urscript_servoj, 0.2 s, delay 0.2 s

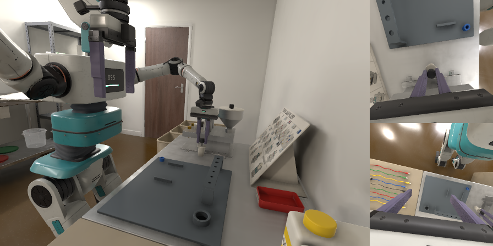R joints 144 55 -105 112 129 -107 58, 331 -252 347, 0 0 -100, 0 100 0, 128. L joints 111 30 -124 87 -69 70 -47, 516 189 89, -1 0 -100, -100 8 1, 26. Torso joints 353. Base. Camera 618 -711 394, -21 95 -24, 97 22 6
servoj([2.5105, 0.9671, -1.8337, 1.9501, 2.2566, -1.8589, 1.0149]) # right
rq_move(0) # right
servoj([1.9400, 0.5319, -2.1617, 1.5166, -1.2044, 1.2176, -0.8256]) # left
rq_move(202) # left
set_torso([0.353])
set_base([0.000, 0.000, 0.0000])

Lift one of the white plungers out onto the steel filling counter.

servoj([1.9252, 0.5309, -2.1656, 1.5160, -1.2161, 1.2030, -0.8221]) # left
rq_move(168) # left
